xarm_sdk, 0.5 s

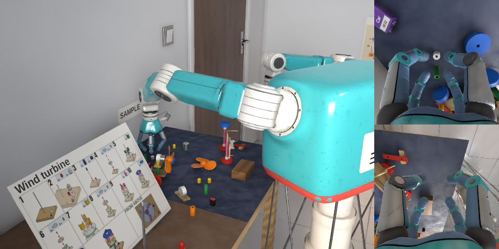R 419 -99 160, 0 1 -100, -99 12 1, 48, tips 0 -31 123, 31 0 123, 0 31 123, -31 0 123. L 613 315 45, 1 0 -100, -47 -88 -1, 37, tips 0 25 123, 26 0 123, 0 -26 123, -26 0 123. Base. Camera -645 873 689, 81 -46 -37, -50 -87 -1
right.set_servo_cartesian([419.5, -98.7, 159.9, 179.7, 0.4, -97.0])
right.set_gripper_position(325)
right.move_thumb(0.0, -30.9, 123.0)
right.move_index(30.9, 0.0, 123.2)
right.move_middle(0.0, 30.7, 123.1)
right.move_ring(-30.8, 0.0, 123.0)
left.set_servo_cartesian([612.9, 314.7, 45.3, -179.7, -0.4, -28.3])
left.set_gripper_position(251)
left.move_thumb(0.0, 24.9, 123.3)
left.move_index(25.6, 0.0, 123.0)
left.move_middle(0.0, -25.7, 123.2)
left.move_ring(-25.7, 0.0, 123.3)
base.move(0.0, 0.0, 0.0)

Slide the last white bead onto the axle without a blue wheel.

right.set_servo_cartesian([419.5, -98.7, 159.8, 179.7, 0.4, -97.0])
right.set_gripper_position(326)
right.move_thumb(0.0, -30.9, 122.9)
right.move_index(31.3, 0.0, 123.3)
right.move_middle(0.0, 30.2, 122.7)
right.move_ring(-30.6, 0.0, 122.9)
left.set_servo_cartesian([613.4, 314.7, 10.8, -179.3, 0.0, -28.3])
left.set_gripper_position(133)
left.move_thumb(0.0, 15.3, 123.4)
left.move_index(16.7, 0.0, 123.1)
left.move_middle(0.0, -16.7, 123.3)
left.move_ring(-16.2, 0.0, 123.4)
base.move(0.1, 0.0, 0.0)
